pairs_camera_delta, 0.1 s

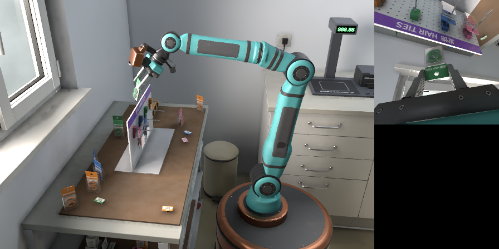R -207 -178 1577, -63 74 26, 38 58 -72, 49. Camera 1768, -1 -88 -48

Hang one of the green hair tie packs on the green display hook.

position x=+67 y=+20 z=+19 rotation rx=-7.7 ry=+16.7 rz=-3.2 grip=-2
